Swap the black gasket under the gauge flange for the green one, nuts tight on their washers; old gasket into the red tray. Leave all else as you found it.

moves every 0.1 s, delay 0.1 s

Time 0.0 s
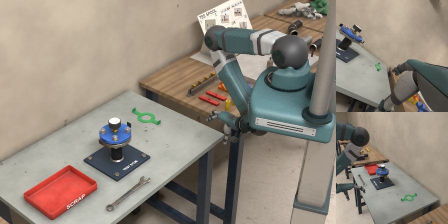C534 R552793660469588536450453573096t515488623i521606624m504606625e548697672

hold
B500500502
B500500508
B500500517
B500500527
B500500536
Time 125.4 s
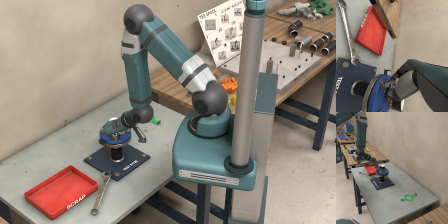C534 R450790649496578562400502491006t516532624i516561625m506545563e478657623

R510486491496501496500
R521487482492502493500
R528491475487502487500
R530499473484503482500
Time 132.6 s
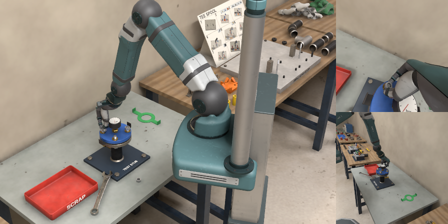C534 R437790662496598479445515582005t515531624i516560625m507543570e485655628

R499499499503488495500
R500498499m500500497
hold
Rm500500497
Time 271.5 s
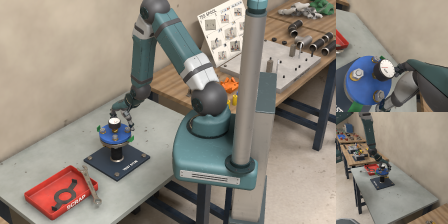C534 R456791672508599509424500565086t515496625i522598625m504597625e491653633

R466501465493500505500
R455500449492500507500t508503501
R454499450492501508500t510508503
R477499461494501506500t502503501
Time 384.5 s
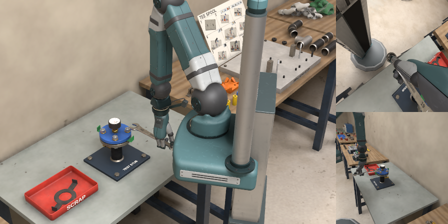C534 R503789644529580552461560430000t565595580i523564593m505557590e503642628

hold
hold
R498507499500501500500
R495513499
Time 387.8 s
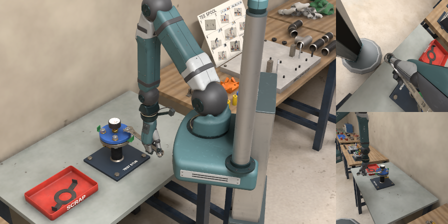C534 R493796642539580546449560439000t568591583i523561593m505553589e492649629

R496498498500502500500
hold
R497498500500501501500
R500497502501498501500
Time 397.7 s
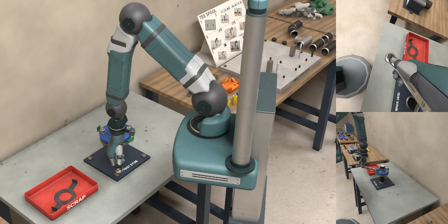C534 R466795615557580519424560474000t567593582i523561592m505554588e476650607

R490499498500506501500
R490499498500506501500
R490499498500505501500
R490499498500505500500
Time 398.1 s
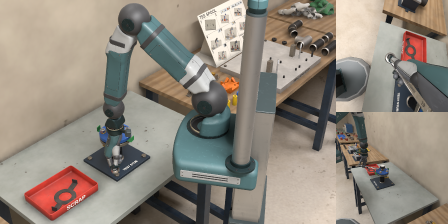C534 R463795614558580515423560480000t567592582i523561592m505554588e475651607

R490499498500505500500
R490499499500506501500
R490499499500506501500
R490499499500505501500
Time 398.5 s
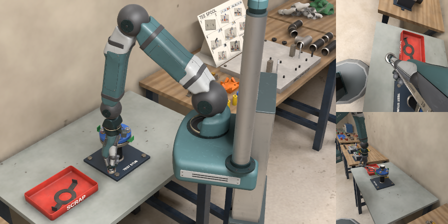C534 R461795613559580512422560484000t568592582i523561592m505554588e475651606

R490499499500505500500
R489499499500506500500
R489498499500506500500
R489499500500506501500
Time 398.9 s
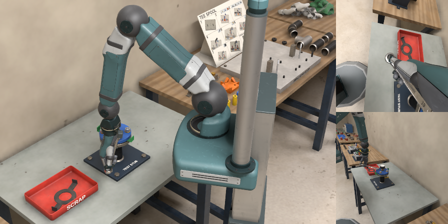C534 R459795612560580508421560490000t568592582i523560592m505554588e474652606

R489499500500505501500
R489499500500505501500
R488498500500506500500
R488498500500506500500
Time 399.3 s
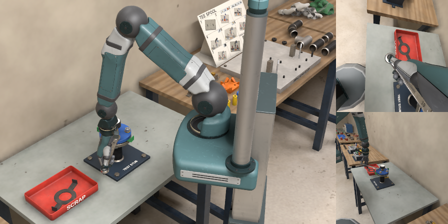C534 R456795612560580504420560495000t568592582i523560592m505554588e473652605

R489499501500506501500
R489499501500505501500
R488499501500505501500
R487498501500506500500
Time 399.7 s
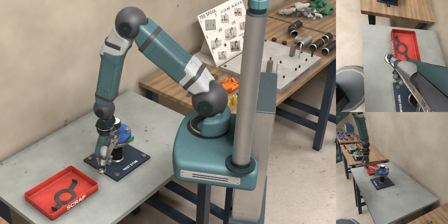C534 R454795611560580500420560500000t568592582i523560592m505554588e473653605

R488498501500506500500
R488499501500506501500
R488499502500506501500
R488499502500506500500
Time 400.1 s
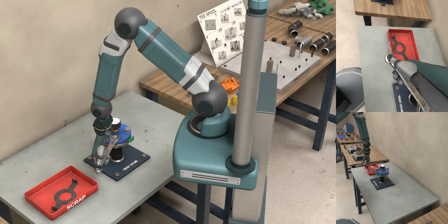C534 R452795611560580496420560505000t568592582i523560592m505554588e472653605

R488498502500506500500
R488498502500506501500
R487498503500506501500
R487499503500506501500
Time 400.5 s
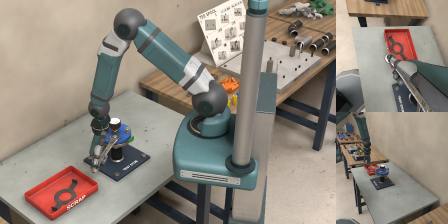C534 R449795611560580492421560510000t568591582i523560592m505554588e472654605

R487499503500506500500
R488498503500506500500
R488498503500506500500
R487498504500506501500
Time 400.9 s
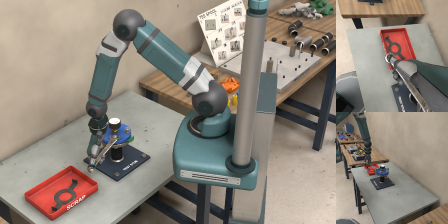C534 R447795611559580488422560515000t568591582i523560592m505554588e471655605

R487499504500506501500
R487499504500506501500
R488498504500506500500
R488498505500506500500
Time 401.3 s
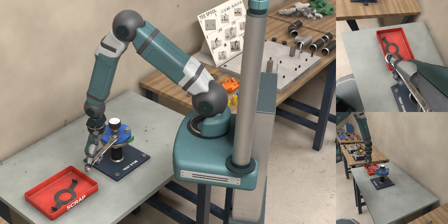C534 R444795611558580485423560520000t568591583i523560592m505554588e471655605

R487498505500507500500
R487499505500507501500
R487498505500506501500
R487498506500506501500
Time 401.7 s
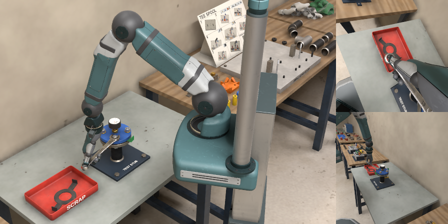C534 R442795612557580481424560526000t568591583i523560592m505554588e470656606

R487498506500507500500
R487498506500507500500
R487498506500506500500
R487498507500506501500
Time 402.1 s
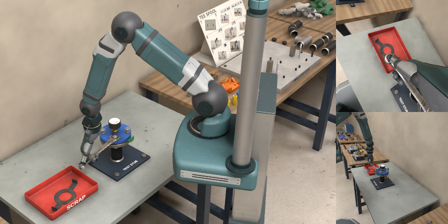C534 R440795612556580477426560530000t569591583i523560592m505554588e470657606

R487498507500507501500
R486498508500507501500i500500499
R484498509500507500500
R483498510500507500500
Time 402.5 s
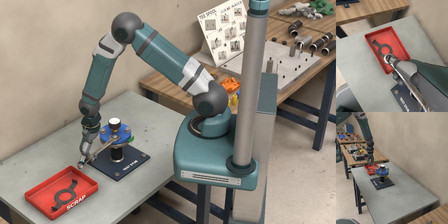C534 R439795613554580474428560535000t570589584i523560593m505553588e469658607

R498501501500499500500i500500498m500500499
R499500501
hold
hold
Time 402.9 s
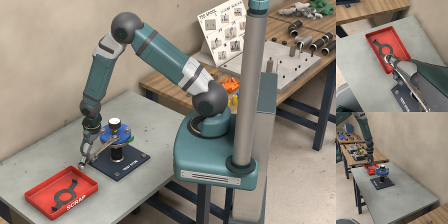C534 R439796612554580475427560533000t569590584i523559591m505553588e469657606

hold
hold
R499498503500498501500
R503497502500493501500
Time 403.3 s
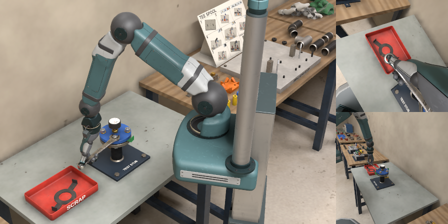C534 R439796612555580475428560533000t569590584i523559591m505553588e469657606

R504496499500491501500
R504497494500492501500
R502498489
R499499485
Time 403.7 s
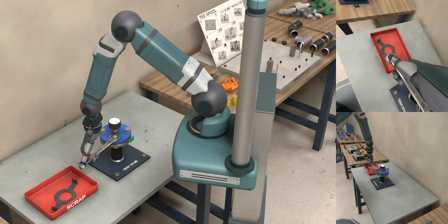C534 R441795612556581481423559525000t566594581i523560591m505554588e470656605

R498500489
hold
hold
R501499501500500500500
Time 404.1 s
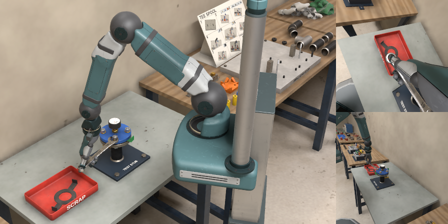C534 R440795608556581482423559525000t567594581i523560591m505554588e470655603

R500499499
R498496494500500499500
R497489491500501499500
R494472498500505499500
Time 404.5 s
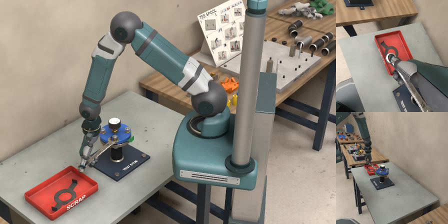C534 R440794607557580482423559524000t567594580i523560591m505554588e470655602

R492458512500511500500
R485458535500522500500
R478469553500532500500
R472483564500537500500
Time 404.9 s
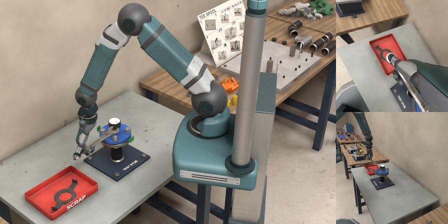C534 R436781611553580473428560536000t567594580i523560591m505554588e477648603

R471494567500538500500
R472499568500538500500
R473500568500537500500
R472501567500536500500
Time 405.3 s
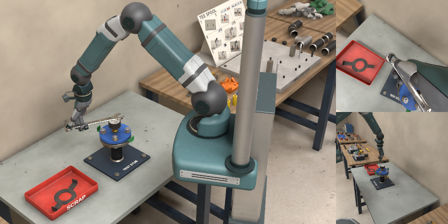C534 R424776637533580449457560567000t566594580i523560591m505554588e477654616

R472502566501535500500
R472504566501534501500
R473509564501532501500
R476522556501528500500
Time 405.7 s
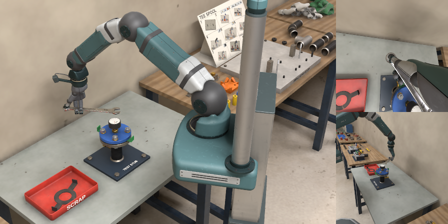C534 R412776663505580440494560579000t566594580i523560591m505554588e474668628

R480533544500522500500
R487535528501515500500
R493529515501508501500
R498517505
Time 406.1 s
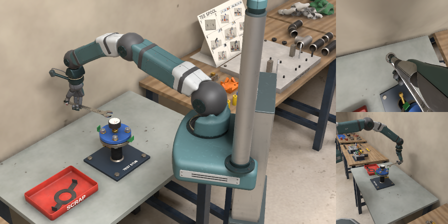C534 R404787682486580441520560577000t566594580i523560591m505554588e471690637

hold
hold
R499500500
hold
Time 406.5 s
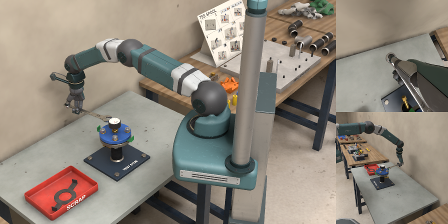C534 R403791684483580442521560577000t566594580i523560591m505554588e470695638

R500500500
hold
hold
R505506500500502499500
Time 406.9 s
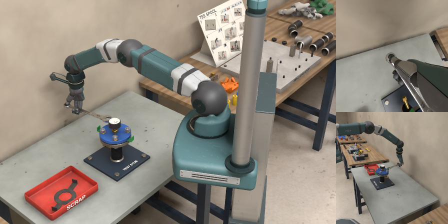C534 R403792684483580442521560577000t566594580i523560591m505554588e470695638

R509511501500503499500
R514510499
R515503498500501500500
R514500497
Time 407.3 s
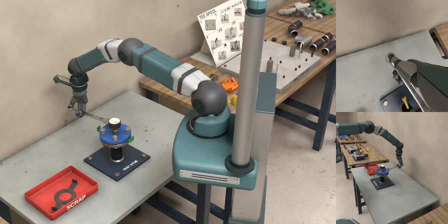C534 R407795684482580443523560576000t567594580i523560591m505554588e471694639

R513499497
R509500497
hold
R502500499
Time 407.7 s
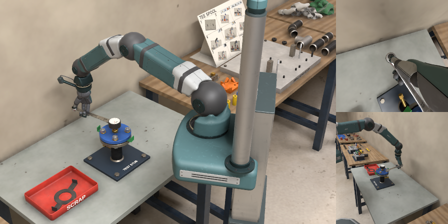C534 R410795683482580443523560576000t567594580i523560591m505554588e472689639

hold
R502500501500502499500
R505500508500507499500
R509500517500514500500
R514500527500522500500
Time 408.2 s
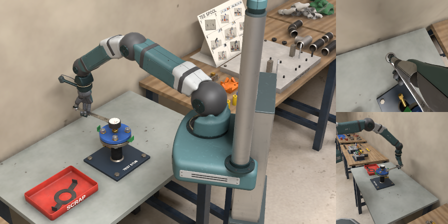C534 R411795685479580444528560575000t567594580i523560591m505554588e473689640

R518499531500527500500
R519499528500526500500
R516499521500520500500
R510500512500512500500
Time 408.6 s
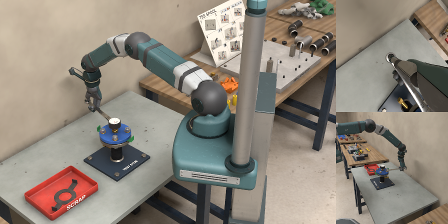C534 R417795697462580454550560562000t567594580i523560591m505553588e477691644

hold
hold
R501499500
hold
R502499501500502499500
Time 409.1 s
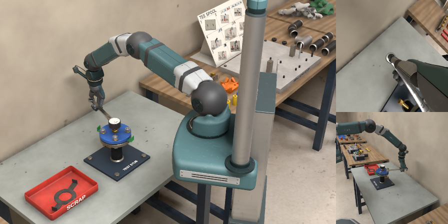C534 R418795699459580456555560558000t567594580i523560591m505553588e478691645

R504499503500504499500
R505499504500505500500
R505499505500505500500
R505499504500505500500
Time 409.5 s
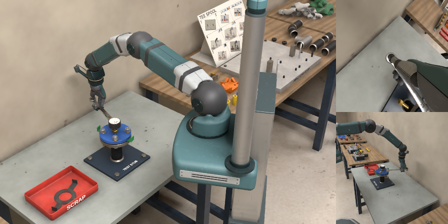C534 R419795700457580458557560556000t567594580i523560591m505553588e479691646

R505499504500505500500
R506499504500505500500
R506499505500505500500
R506499505500505500500
